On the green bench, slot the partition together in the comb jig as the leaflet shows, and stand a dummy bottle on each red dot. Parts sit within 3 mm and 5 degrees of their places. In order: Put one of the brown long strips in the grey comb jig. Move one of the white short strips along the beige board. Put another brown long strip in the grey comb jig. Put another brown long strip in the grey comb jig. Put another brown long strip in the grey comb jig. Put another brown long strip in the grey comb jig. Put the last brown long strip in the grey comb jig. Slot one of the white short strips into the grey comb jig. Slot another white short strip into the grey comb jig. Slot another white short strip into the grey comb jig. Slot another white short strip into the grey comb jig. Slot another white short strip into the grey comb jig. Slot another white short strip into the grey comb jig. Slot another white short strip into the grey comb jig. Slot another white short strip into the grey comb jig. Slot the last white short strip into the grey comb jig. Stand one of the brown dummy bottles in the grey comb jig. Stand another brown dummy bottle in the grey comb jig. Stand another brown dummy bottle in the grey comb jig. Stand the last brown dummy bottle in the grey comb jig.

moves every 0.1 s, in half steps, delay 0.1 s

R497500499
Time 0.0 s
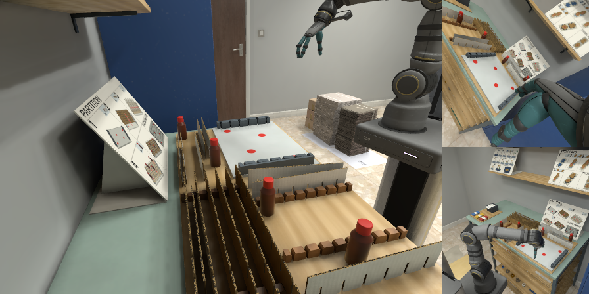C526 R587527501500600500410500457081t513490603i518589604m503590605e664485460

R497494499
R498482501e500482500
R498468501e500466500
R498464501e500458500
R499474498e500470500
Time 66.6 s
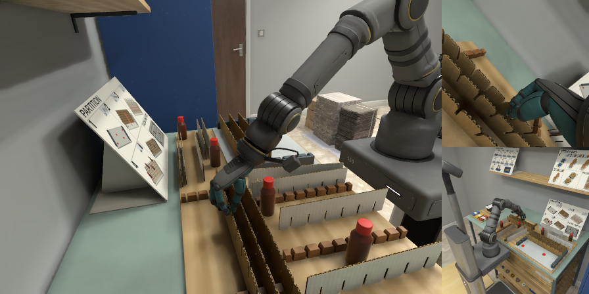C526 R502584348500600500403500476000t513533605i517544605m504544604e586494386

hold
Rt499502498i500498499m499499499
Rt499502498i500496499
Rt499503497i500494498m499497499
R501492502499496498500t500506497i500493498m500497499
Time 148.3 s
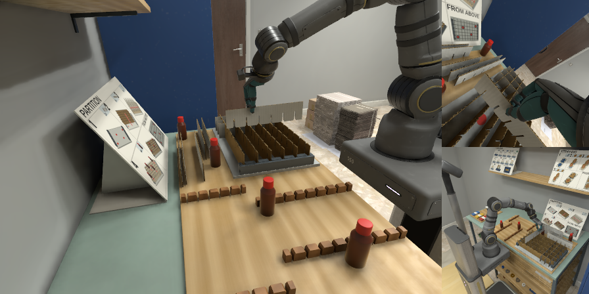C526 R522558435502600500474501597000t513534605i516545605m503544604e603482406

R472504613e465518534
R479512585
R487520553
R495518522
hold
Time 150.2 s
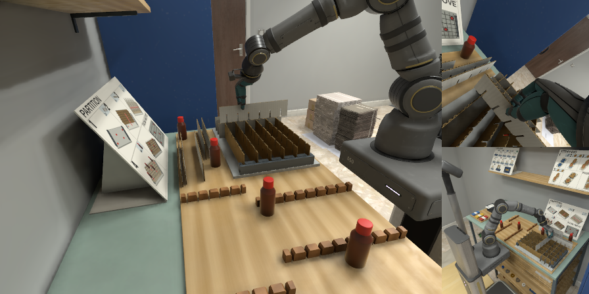C526 R517563458501600500473501596000t513534605i516545605m503544604e595486413

R499530503
R501534502
R500538500
R500540500
R500536500
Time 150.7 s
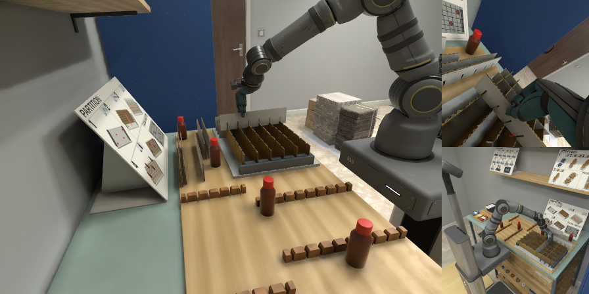C526 R517571459500600498471502596000t513534605i516545605m503544604e594487413

R500532500
R498534501501500502500
R500540500
R500536500
R500528500
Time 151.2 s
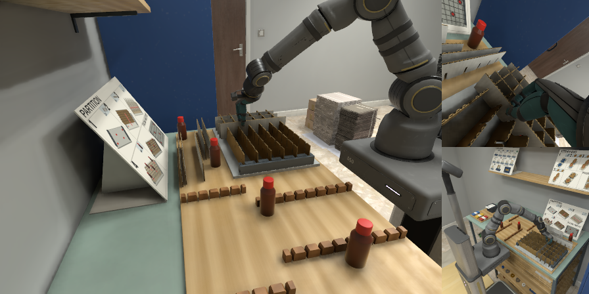C526 R517579459500600499471501596000t513534605i516545605m503544604e590489414

hold
R498506501
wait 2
Rt499501499i501499499m500500499
Rt500501500i501500500m500500499
Rt501500500i500501500m500501500
R500500500t500499500
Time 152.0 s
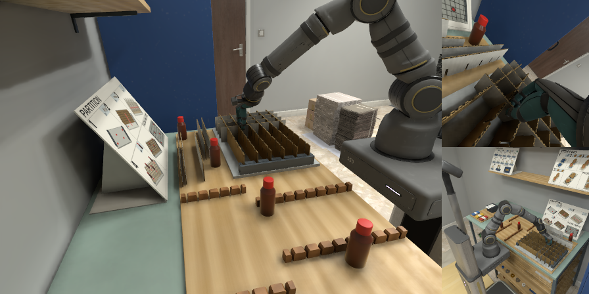C526 R517582459500600499471501596001t513532605i517546605m503545604e588490414

R500494500i499502500m500502501
R498484496500498500500t500498500i499502500m500503500
R492466488500494500500t500495499i500505500m500505500
R485454478500486500500i501504500
R478458468500474500500t500497500m500503501
R475470461500462500500m500502501
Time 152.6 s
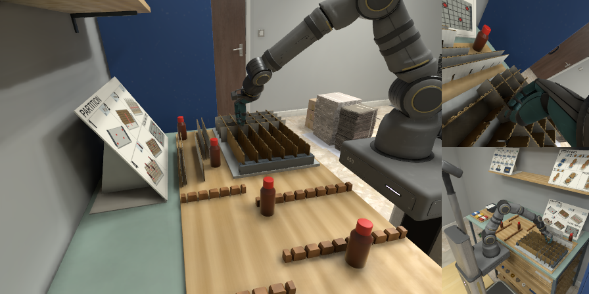C526 R515576456500600499465501594011t513527604i517551605m503550604e591489413

R471484454500456500500
R467488449500456500500
R465492446500456500500
R465492446500456500500
R466492448500454500500
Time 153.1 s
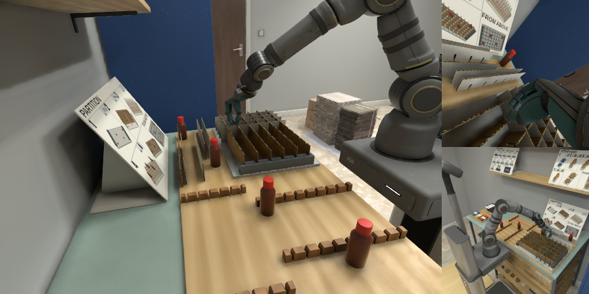C526 R508572445500600499437501577012t513527605i517551605m503551605e594487412

R466492448500454500500i501500500
R466492448500456500500
R466494448500456500500
R466494448500456500500
R466492448500454500500
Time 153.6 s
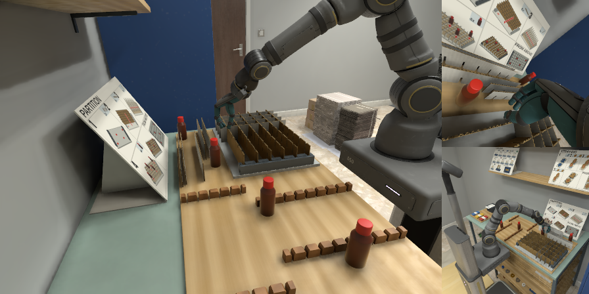C526 R501571433501600500414501551012t513527605i518551605m503551605e593487414

R466492448498454501500
R466492448498456501500e490514534
R466494448498456501500
R466492448500456500500
R466492448500454500500
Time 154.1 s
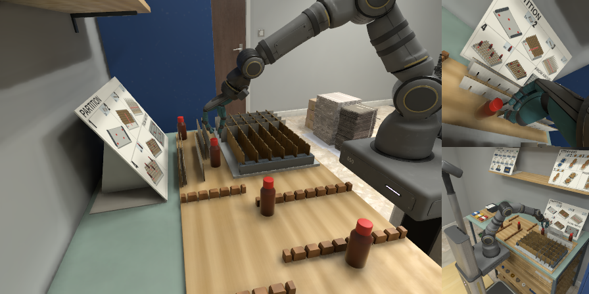C526 R493569421501600500402501517012t513527605i518551605m503551605e591490419

R466492448500454500500
R468496451498456501500
R471502454498456501500
R473516457498460501500
R477530462500466500500
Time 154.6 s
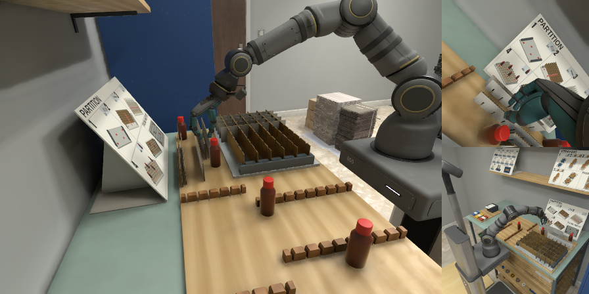C526 R486569410501600500402501482012t513527605i518551605m503551605e585496426

R483544473500480500500
R490546483
R497532493
R499514498
R500504500
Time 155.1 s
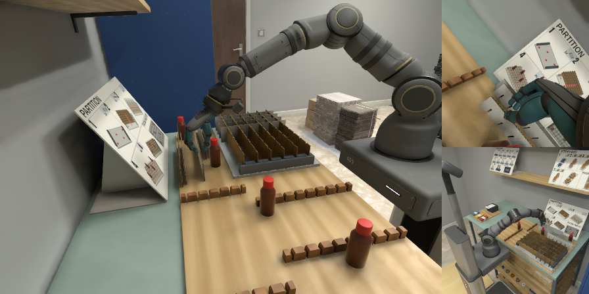C526 R483577405501600501404501471012t513527605i518551605m503551605e579503429

hold
hold
R501508502
R501516502
R501526502500498500500
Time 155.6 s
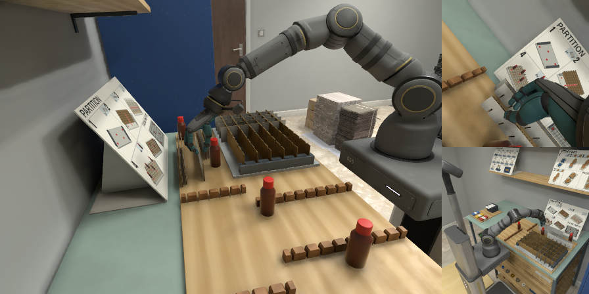C526 R483578405501600500404501471012t513527605i518551605m503551605e579504429

R499528503
R499528503
R500524500
R500516500
R500506500
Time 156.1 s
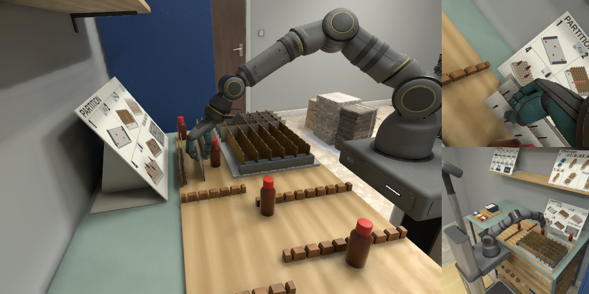C526 R483584405501600500405501470012t513527605i518551605m503551605e578506429

hold
hold
Rt500508499i499492499m500494500
Rm500493498
Ri500494499m500494498
Rt500504500i500497500m500497499
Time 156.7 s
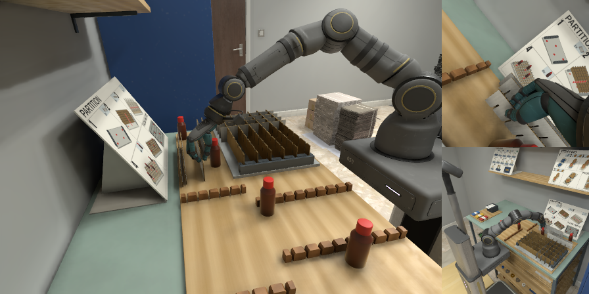C526 R483584406501600500405501470002t513532604i517546605m503547605e577506429

Rt501506499i500495499m500498500
Rt501508498i500494498m500497500
Rt501509497i500492497m501496499
Rt501511496i499492496m501495498
Rt501512495i499491495m501495497
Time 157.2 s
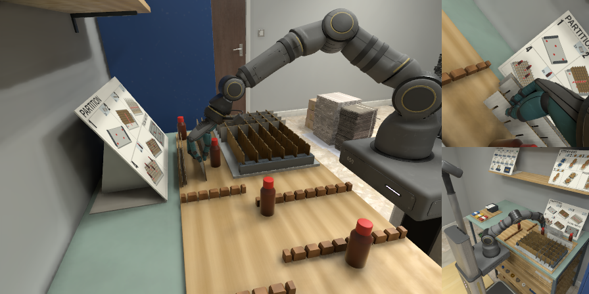C526 R483584406501600500405501470000t513533605i518544605m503544605e577506429

Rt501513493i498492495
hold
hold
hold
R500482500503500501500
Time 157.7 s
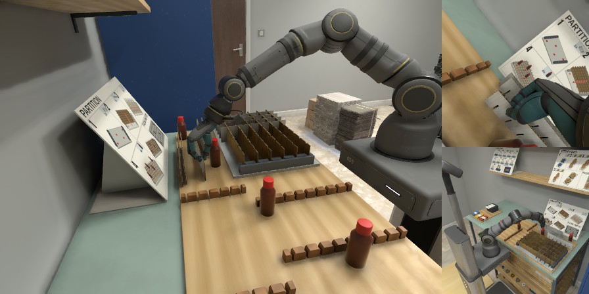C526 R483584406501600501405501470000t513533603i516544603m505543604e577506429

R500460500505500502500
R500430500
R504410503
R509404514500504500500
R515410522500508500500
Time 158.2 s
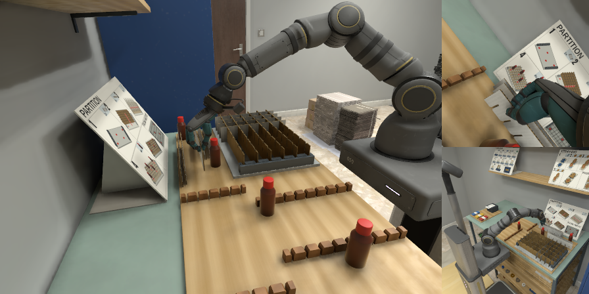C526 R483574406500600503405501470000t513533603i516544603m505543604e580502428

R516436528500520500500
R516460528500534500500
R516478530499542498500
R518484529500546500500
R520488533500546500500
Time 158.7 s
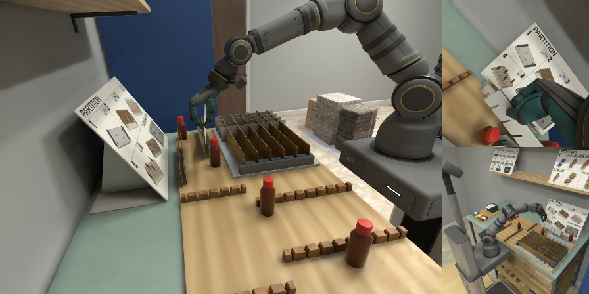C526 R487560411500600503401501488000t513533603i516544603m505543604e587494424

R523490534502546499500
R525494539502544499500e518482478
R523496540502544499500
R524496542500544500500
R523498540500546500500
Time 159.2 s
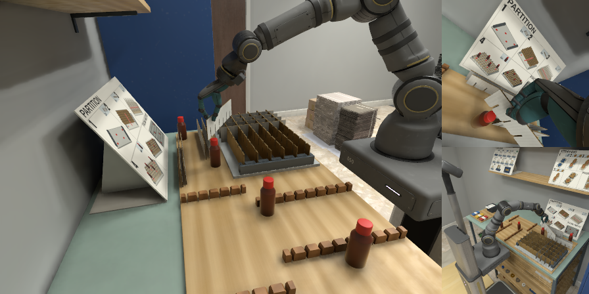C526 R492559419501600503403501523000t513533603i516544603m505543604e592489418

R526498541500546500500
R524498542500546500500
R524496542500544500500
R524498542502544499500
R526498541502546499500
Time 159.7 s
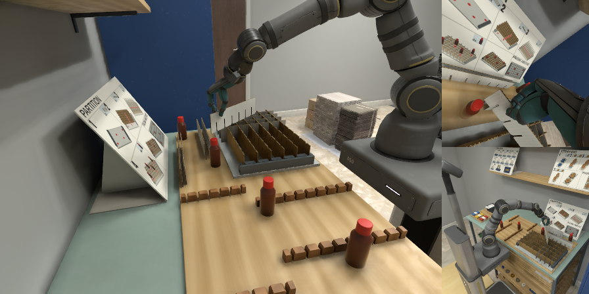C526 R497558428502600501417501556000t513533603i516544603m505543604e594487414

R526498541502546499500
R525496539500546500500
R524496542499544498500
R524498542499544498500
R524500542499544498500
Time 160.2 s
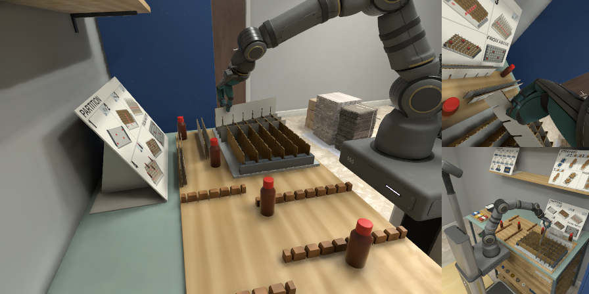C526 R504557438502600501442501581000t513533603i516544603m505543604e594486412

R523500538502544499500
R522502536502542499500
R517510527502532499500
R511518519500520500500
R504516509
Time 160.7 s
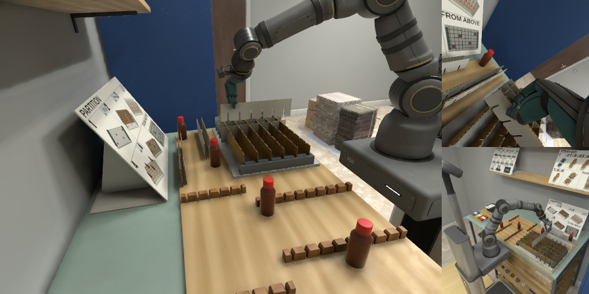C526 R509558446503600500471501596000t513533603i516544603m505543604e592488412

R502508504
hold
hold
hold
R498512501502498499500
R498524501503496496500
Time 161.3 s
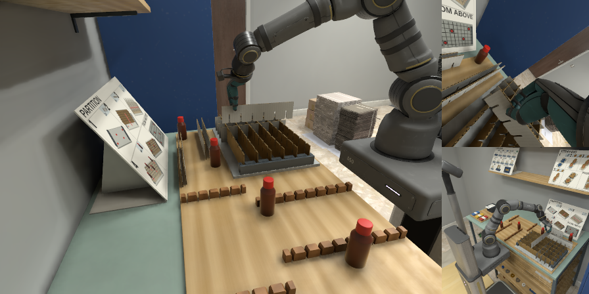C526 R510560447503600500474501597000t513533603i516544603m505543604e591488412

R496534502505494496500
R496534500505494496500
R498534501
R500536500
R500538500
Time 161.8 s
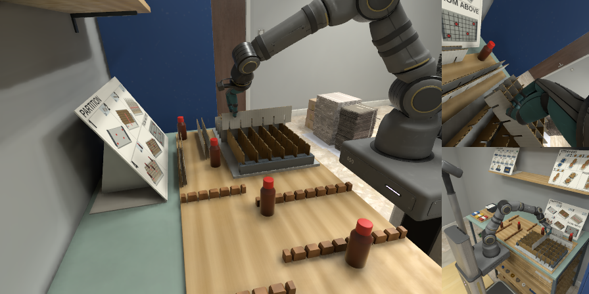C526 R509567447506600503471499596000t513533603i516544603m505543604e589490413

R500540500
R498538501
R500534500e491508509
R500534500
R500538500
